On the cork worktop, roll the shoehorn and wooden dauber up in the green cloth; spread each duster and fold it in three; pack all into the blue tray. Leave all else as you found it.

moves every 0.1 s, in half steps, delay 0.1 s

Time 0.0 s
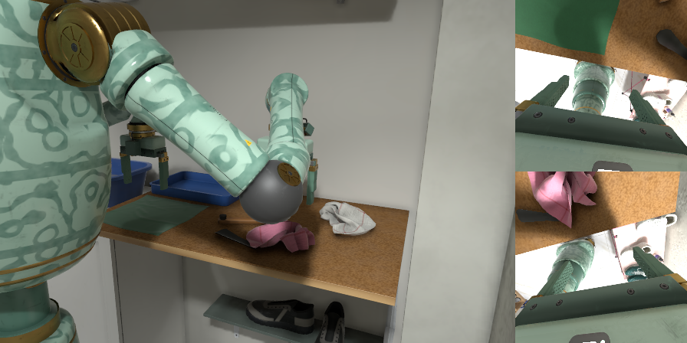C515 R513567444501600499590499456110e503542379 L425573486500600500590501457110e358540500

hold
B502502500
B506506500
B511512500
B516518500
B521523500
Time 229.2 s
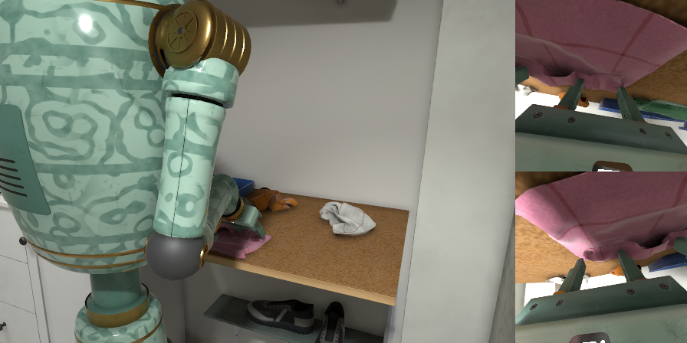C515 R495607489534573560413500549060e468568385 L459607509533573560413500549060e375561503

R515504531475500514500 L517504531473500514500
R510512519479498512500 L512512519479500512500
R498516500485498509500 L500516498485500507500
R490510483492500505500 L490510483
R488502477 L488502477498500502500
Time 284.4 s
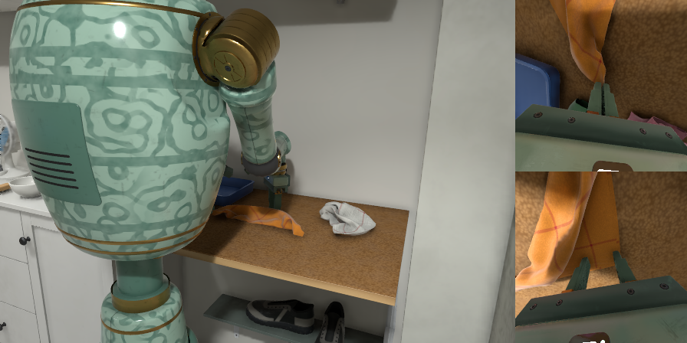C515 R514611538500600500473500596043e501549467 L462606528513595528460531414002e382558516

R500500498
R500502498
hold
R500500500
R500500500500500500497
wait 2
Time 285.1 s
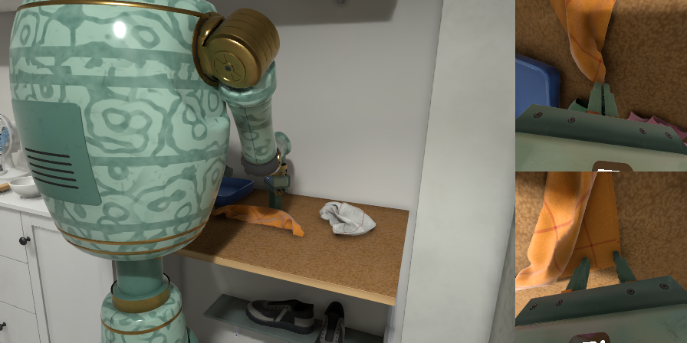C515 R514611538500600500473500596040e501549467 L462606528513595528460531414002e382558516

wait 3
R500502500500500500503
hold
R500500498500500500497
hold
hold
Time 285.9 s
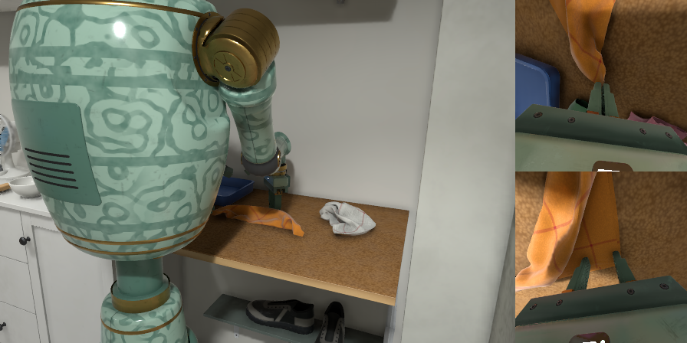C515 R514611538501600500473500596040e501549467 L462606528513595528460531414002e382558516

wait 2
R500502500
R500502500500500500503
hold
R500502500500500500497
hold
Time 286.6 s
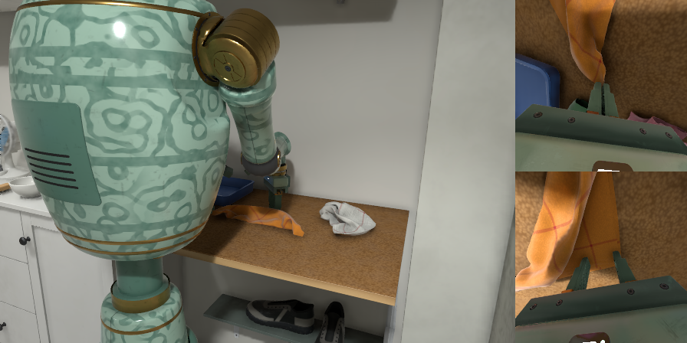C515 R514612538501600500473500596043e501549467 L462606528513595528460531414002e382558516

hold
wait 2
R500502498500500502494
hold
R500502500500500500494
hold
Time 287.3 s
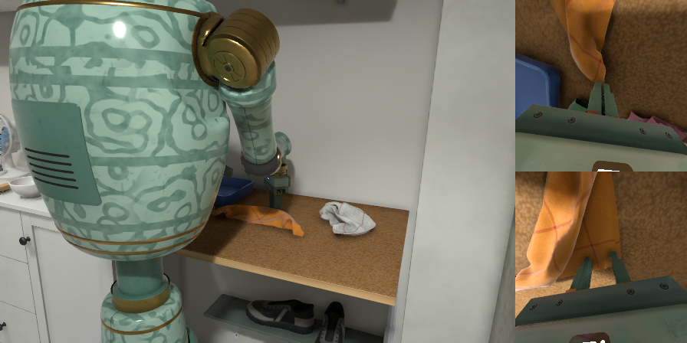C515 R514612538500600500473500596034e501549467 L462606528513595528460531414002e382558516

R500502500500500500494
hold
R500502498500500500494
hold
R500502500500500500494
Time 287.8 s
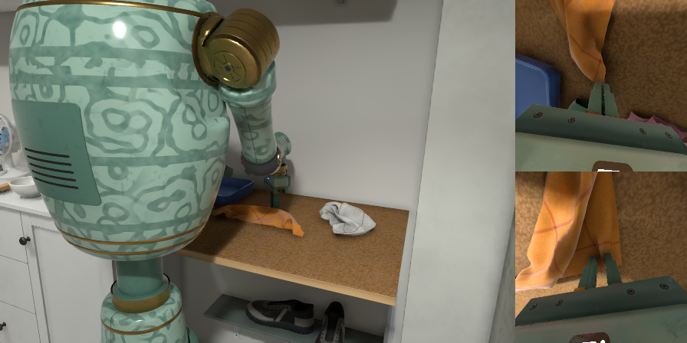C515 R514612538500600500473500596016e501549467 L462606528513595528460531414002e382558516

hold
R500502500500500500497
hold
R500502498500500500497
hold
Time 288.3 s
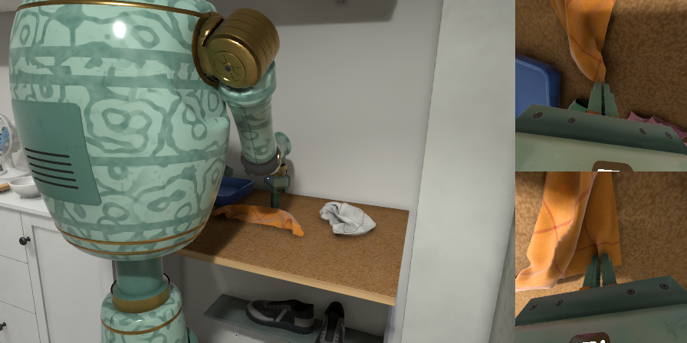C515 R514612538500600500473500596006e501549467 L462606528513595528460531414002e382558516

hold
hold
hold
R500502498500500500504
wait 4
R502486498502506500500 L504486504498492498500
R508470495504512500500e511510485 L507472507498484496500
R512458495506514497500e515510483 L509462511497480494500
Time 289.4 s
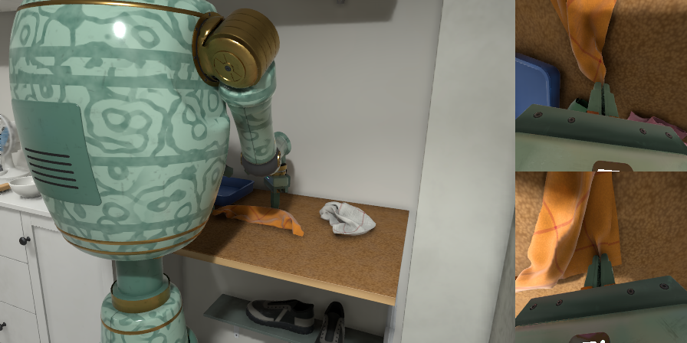C515 R514611538501600501475499597003e501550467 L462605529513595528462531413002e383558516

R512450497506516497500e513510485 L513456515497482494500
R512446497508518497500e513510487 L514452517498486496500
R514448497510516497500 L516452519500492498500
R520444496510516497500 L520448522502498498500
R522440496512518497500 L522446526504500498500
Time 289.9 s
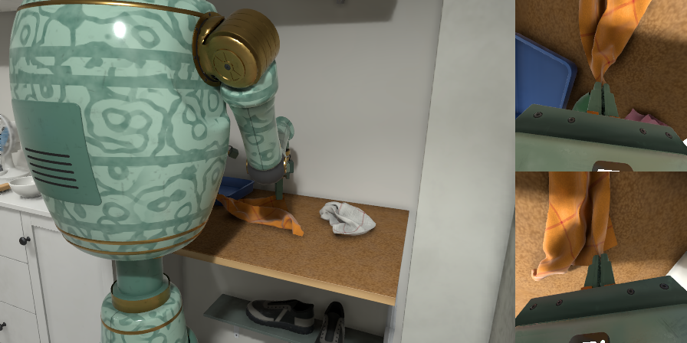C515 R517597537504600508490492599002e504553462 L465594533513595528476531408002e388557517

R524438498514520497500 L525442530506500497500
R526438500516518497500 L525440532506502497500
R528434502516518497500e524498494 L527440534506502497500
R528434502516518497500 L527438534506502497500
R528436502516518497500 L527438534508502499500
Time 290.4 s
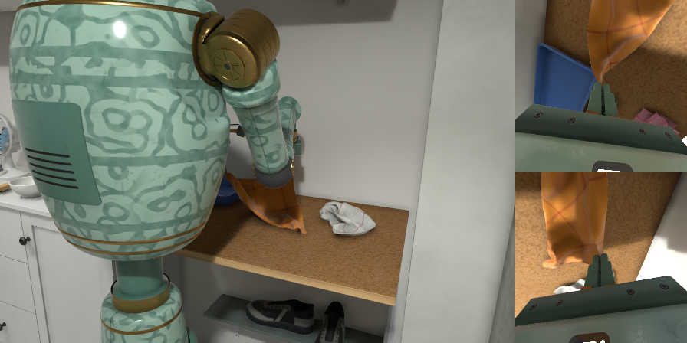C515 R524580537509597520506479598002e509554459 L472578541516593532475535410002e396553522

R526436502516516499500 L525440534508502499500
R522438502514514499500 L525442532506502499500
R520440504512514499500 L523442530506502497500
R520440504512514499500e525484510 L523442530508504497500
R518440504512512501500e527482510 L521442530508506499500
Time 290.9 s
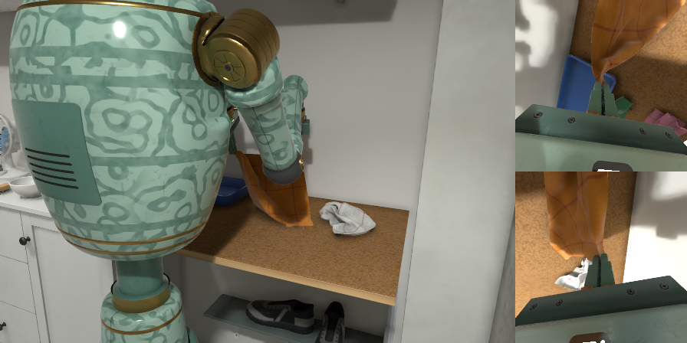C515 R531563538515594532520466592002e514551460 L479562551517591537474541412002e405545528

R519440506512512501500 L523438530508506501500
R521438506512512501500 L523436530506506501500
R519440506510512501500 L521440528506508499500e521450528
R517442507510510501500 L520442526508508499500e515450529
R513448507510510501500 L516448525508508501500
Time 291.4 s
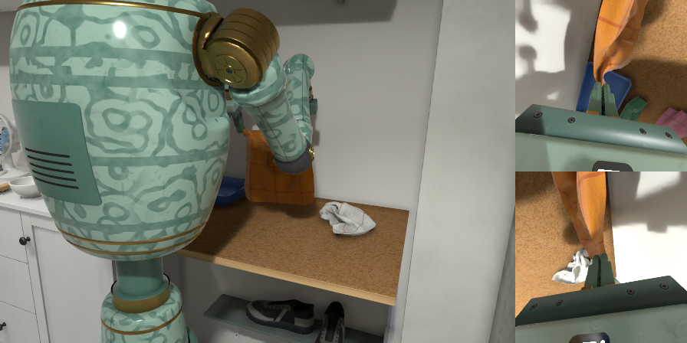C515 R536547539519590540530456585002e520546464 L485546559519589542469546417002e413534535

R513454507510508499500 L516452523506508501500
R512464505506506499500 L514462517504506500500
R508472503504506502500 L509472513504504500500
R504482502 L505482508
hold
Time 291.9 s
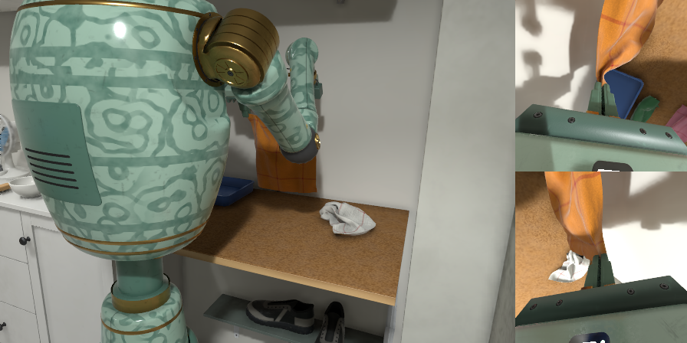C515 R540536541521587545537450579002e523540467 L489534565521587545463550421002e417525538

hold
hold
hold
hold
hold
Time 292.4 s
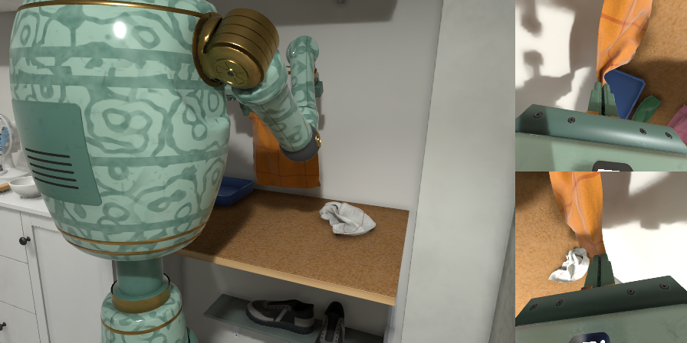C515 R540535541521587545537450579002e523540468 L490534565521587545463550422002e417525538

hold
hold
hold
hold
hold
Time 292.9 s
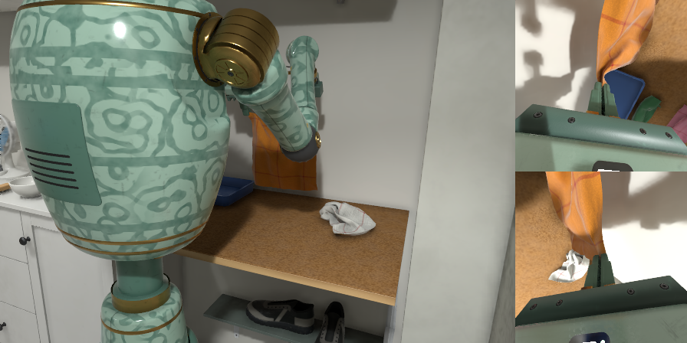C515 R540535541521587545537450579002e523540468 L490534565521587545463550422002e417525538

hold
hold
hold
hold
R505510506 L503506506
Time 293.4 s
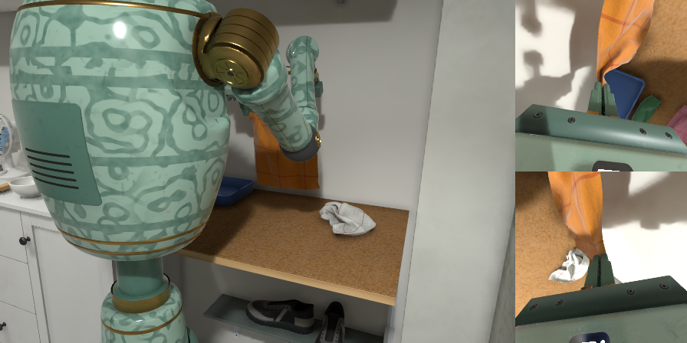C515 R540535541521587545537450579002e523540468 L490534565521587545463550422002e417525538

R507520511 L505514516
R510528519e472512502 L506522522
R512532521e472510502 L506524524
R512534521502500498500e470510505 L506526522
R512536519e472512502 L506528520
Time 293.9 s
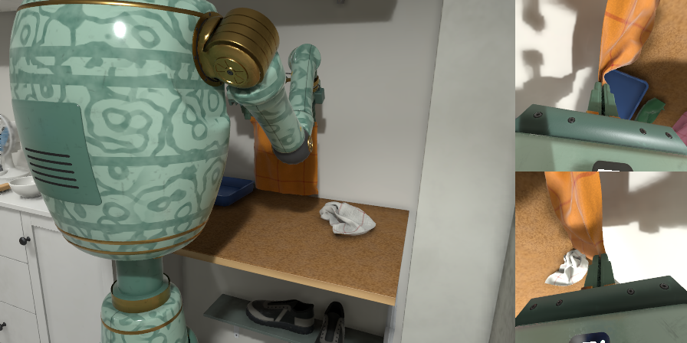C515 R542541545521587545537451579002e518542469 L491538569521587545463550421002e417526538

R509538513 L503530516
R506538505 L501532508
R501542494500502500500 L496538496500500500500
R495542484498500502500 L491542487498500500500
R490544477496500502500 L486542479496500502500
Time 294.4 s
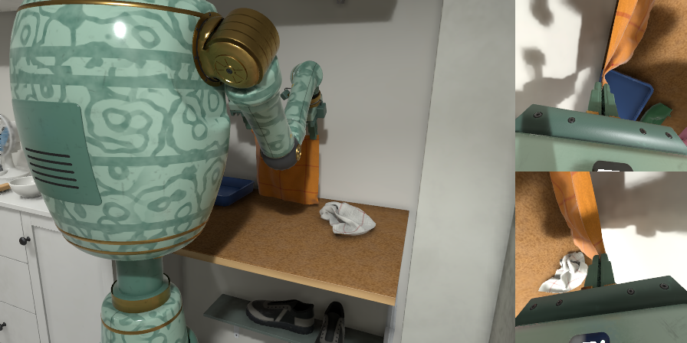C515 R544552548521587545537450578002e511546468 L492547572521587545463550421002e415529537

R490544473494500503500 L486544473496500502500
R489540471 L485542471496500502500
R489538471496500500500e493524470 L485538471496500502500
R487536471496502502500 L485538469496500502500
R487534471496502502500 L485536469496500502500
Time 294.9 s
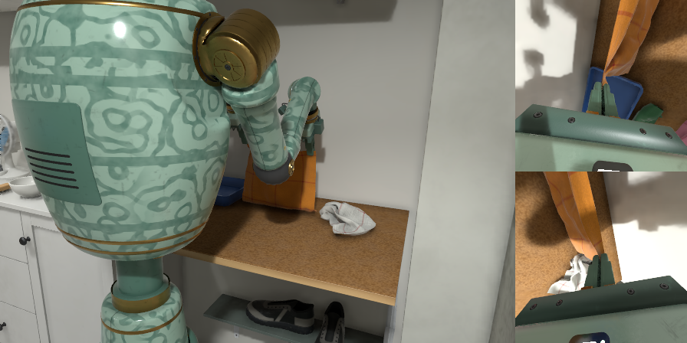C515 R541564541520589542537454580002e508553461 L488559566520589542462546420002e410536534

R485534469496500502500 L483534467496500502500
R485534469494500501500 L483534467496500502500
R485532467494500501500 L483536465494500503500
R485532469496500502500 L483534465494500503500
R485532469496500502500 L483534467496500502500
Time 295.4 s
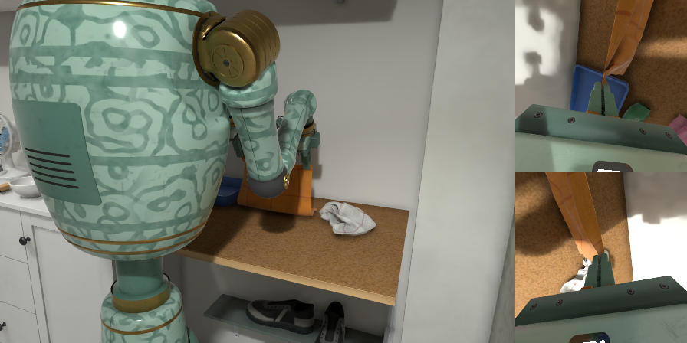C515 R537573533519591538538458582002e504558453 L484569557518591538462542418002e406542530

R485534469494500503500e491518471 L483536467496500502500
R485534469494500503500e493516470 L485536467494500503500
R485534469494500503500e489514471 L485536467494500503500
R487532469494500503500e487512471 L483534467494500505500
R487532469494500503500e488512473 L483534467494500505500
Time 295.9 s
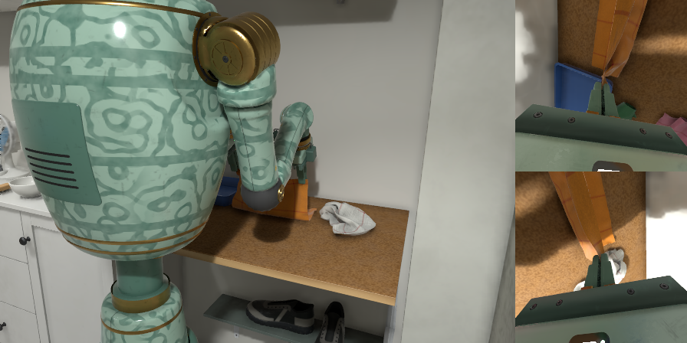C515 R533582524516592534539462584002e501563445 L480579548517593534461538416002e402548526

R485532467494502503500e488512473 L485536467494500503500
R485532467494502503500 L485536467494500503500
R485532469494500503500 L483536467494500503500
R485532469492500503500 L483536465494500503500
R485532469492500505500 L483534465492500505500
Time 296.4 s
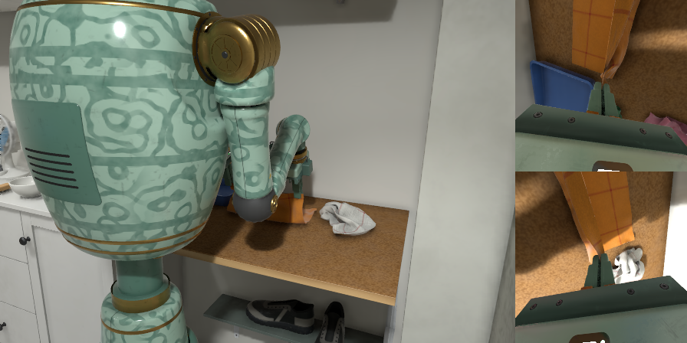C515 R530591516514594530540467585002e497566438 L476588539514595529460532414002e398552522

R487532469492500505500 L483534465492500505500
R487532469492500503500 L483536465492500505500
R485532467490500503500 L483536463490500505500
R485530469490500505500 L483536463490500505500
R485530469490500505500 L483534465490500505500
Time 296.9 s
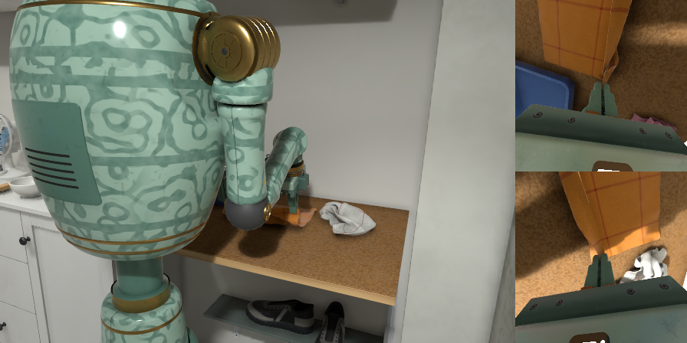C515 R526600508511597523541475588002e493568432 L471598530510597522459525412002e394556518

R485528471490500505500e500504480 L483530467490500505500
R485524471490500505500 L483528467490500505500
R487520471490500505500 L485524467490500505500
R487520471490500503500 L485522469492500503500
R490516475492500503500 L488518473492500503500
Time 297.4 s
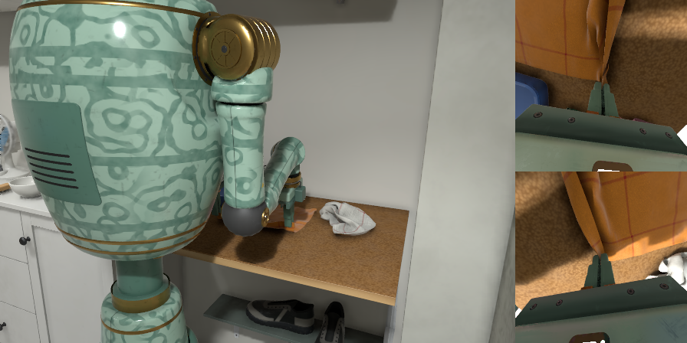C515 R522607500506599514542485589002e493569427 L467606521506599514458515410002e392559514

R492512481494500503500 L490512479494500503500
R495506488 L493506487496500502500
hold
hold
hold
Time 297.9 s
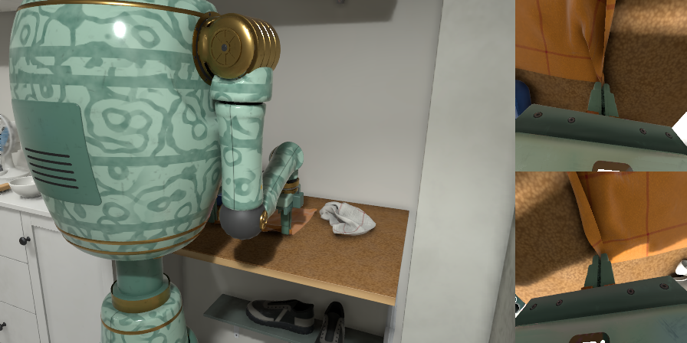C515 R520610495505599510542489590002e492569424 L465609516505599509458510410002e390560512

R500500500500500500533 L500500500500500500533
hold
L500500500
hold
hold
hold
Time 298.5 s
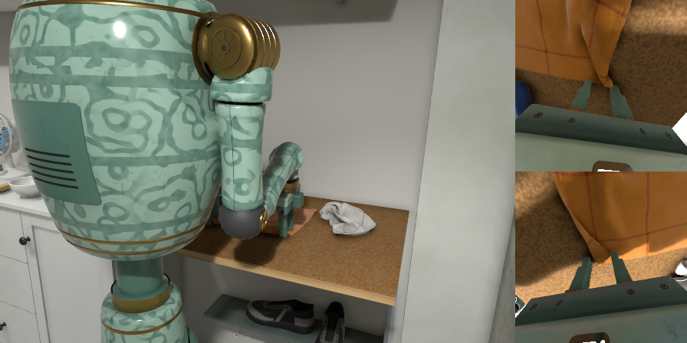C515 R520610495505599510542489590035e492569424 L465610516505599509458510410035e390560512

R498488498 L502486498
R496474496 L502474496
R494464497 L502466496
R492460495 L503462494
R494460495e534498497 L503458494
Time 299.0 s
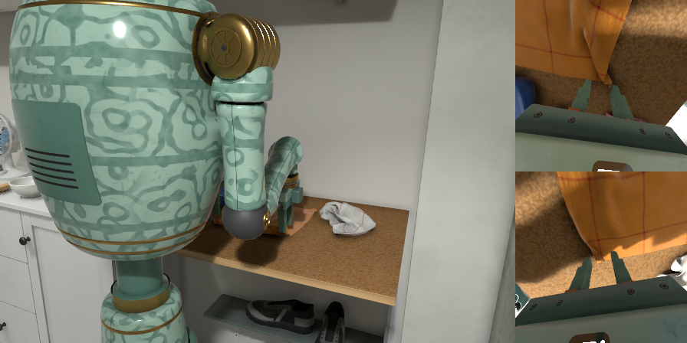C515 R519605495505599510542489590035e494569424 L465605515505599509458510410035e391560513

R494462495 L503460494
R494468497 L504468496
R494476497 L502476498e510500499
R496486498 L500486498
hold
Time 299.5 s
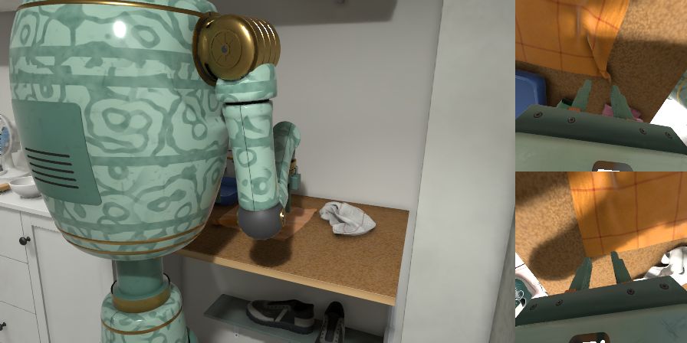C515 R517596494505599510542489590035e501569423 L466596514505599509458511410035e394559514

hold
hold
R495508494496500502500 L498508496498500502500
R489516487494500503500 L493516491496500502500
R486524483494500503500 L491524487492500503500
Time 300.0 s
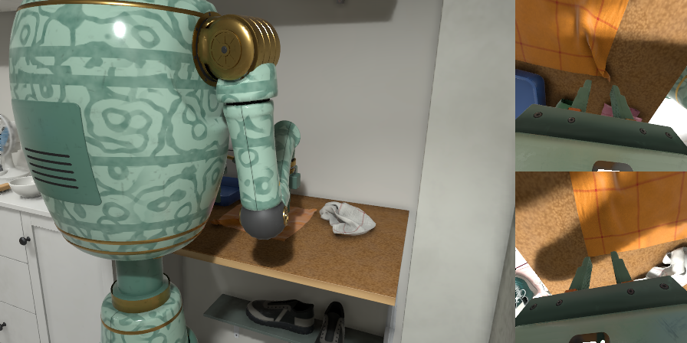C515 R517597493504600508542491590035e502569423 L466596513504600508458509410035e394559513

R482526481492500503500 L489528487492500503500
R482528479492500505500 L489528487492500505500
R484530481492500505500 L489528487492500505500
R487528485494500503500 L493526489494500503500
R489524489496500500500 L493524493
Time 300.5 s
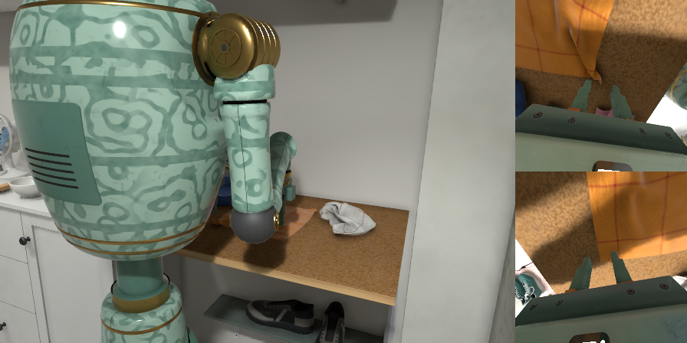C515 R512604488500600501542499591035e497569420 L463604510500600501458501409035e392560511

R493520491 L495520494498500500500
R495518494 L498518496
R498516496 L502518498
R498516498 L502516498
R498512498 L500512498
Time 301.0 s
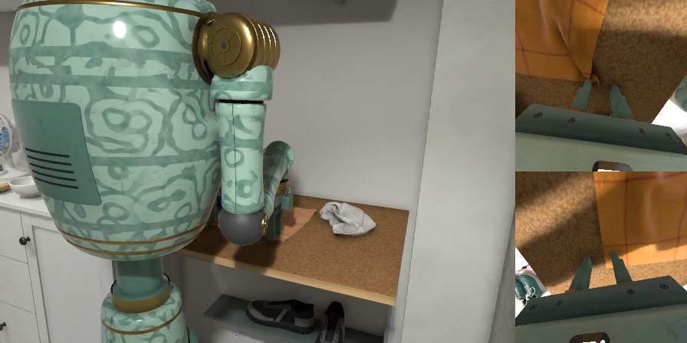C515 R511610486500600500542500591035e492570419 L462610509500600500458500409035e391561510

R500508498e500500498 L500508500
R500504498
hold
hold
R500500500 L500502498
R500502500
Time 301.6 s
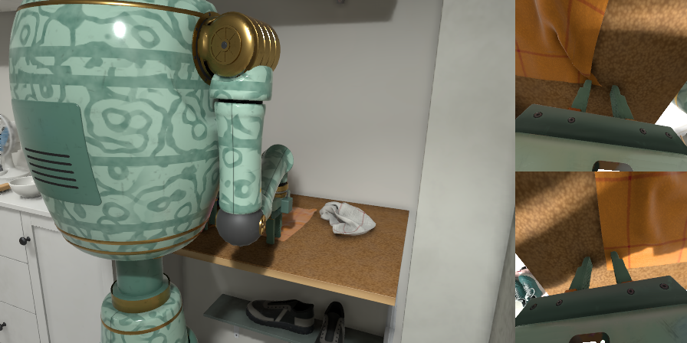C515 R511611486501600500542499591035e491570418 L462611509500600500458500409035e390561509

R500502500 L500502500
hold
hold
R500502500
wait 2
L496502500
R502504498 L492502501
L490502503
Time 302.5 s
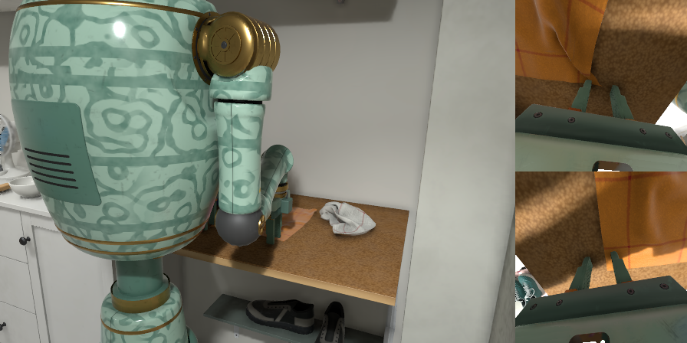C515 R511612486501600501542499591035e490570418 L462611509501600500458500409035e390562509

R504502496 L488502503
R505502494 L486502503
L486502503
R504504496 L486502503
R504504496 L486502503
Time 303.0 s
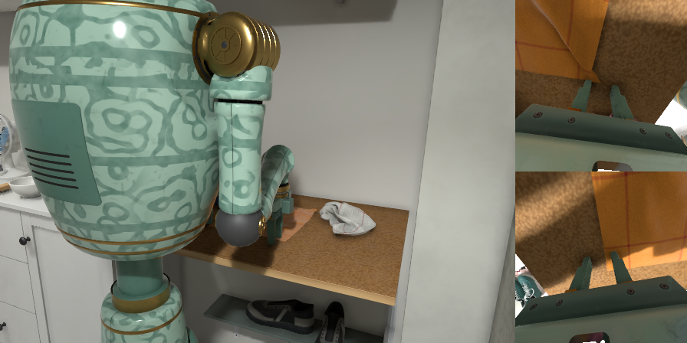C515 R511612486500600501542499591035e491570418 L459611510501600500458500409035e387561510

R503502494 L488502503
L494500501
hold
hold
hold
R502496498498500500506 L500492502500500500507
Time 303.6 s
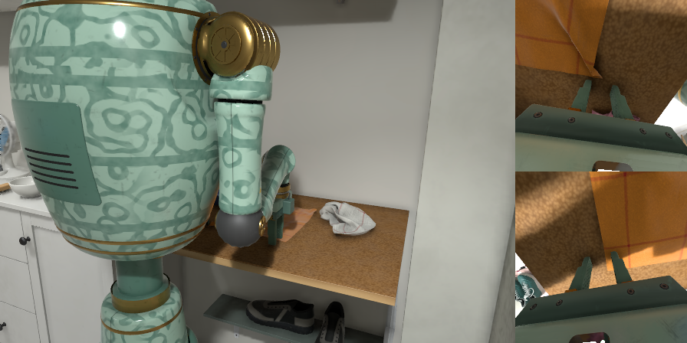C515 R512612485501600501542499591036e491570417 L457611510500600500458500409035e385561510

R502488498 L500484502
R500482502 L500480502
R500480502 L502480502
R505478506 L504480504
R509480509 L509482507
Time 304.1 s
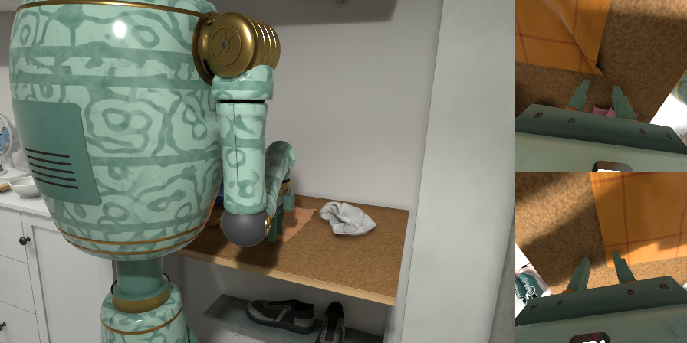C515 R512608485501600500542500591042e494570417 L457608510500600500458500409042e386561511

R511482513 L515482511
R513484515 L519484510
R513486513 L517486511e520498502
R511488509 L513488509
R506492505 L508492503
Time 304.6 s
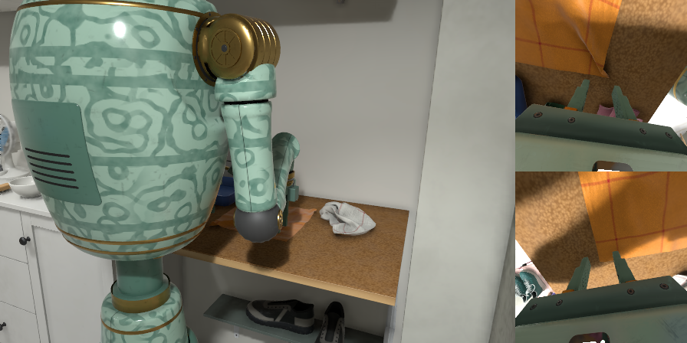C515 R515604489501600500542500591042e500569421 L461603513500600500458500409042e390559513

hold
L500500500
hold
R500502500 L500502500
R500508502 L504508498
R501514506 L510514495
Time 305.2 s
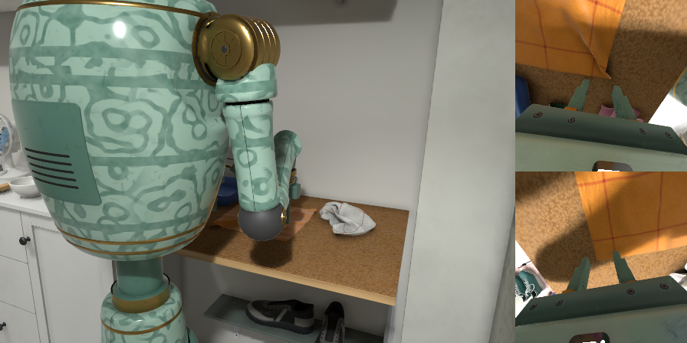C515 R516603489501600500542500591042e501569422 L462603514500600500458500409042e391559513

R503520510 L513520493
R503522510 L513522493
R503520508 L509520493
R500518504 L506518495
R500514502e494500499 L504514498
